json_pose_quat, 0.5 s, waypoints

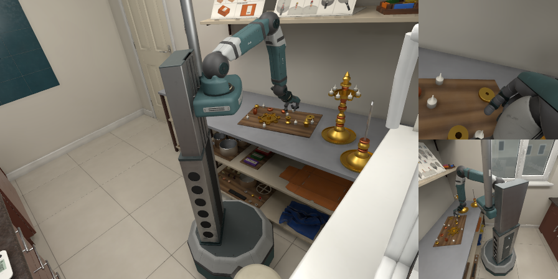R 415 407 112, -12 28 -95, 92 40 0, 24, tips 15 19 124, 15 74 125, 7 43 74. Base. Camera 244 -1036 865, -21 82 -53, 98 15 -15
{"arm": {"position": [0.415, 0.407, 0.112], "rotation": [0.131, -0.542, -0.826, -0.086], "gripper": 0.024, "thumb": [0.015, 0.019, 0.124], "index": [0.015, 0.074, 0.125], "middle": [0.007, 0.043, 0.074]}, "base": [0.000, 0.000, 0.000]}

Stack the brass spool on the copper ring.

{"arm": {"position": [0.405, 0.428, 0.069], "rotation": [0.132, -0.524, -0.837, -0.082], "index": [0.015, 0.075, 0.125]}}
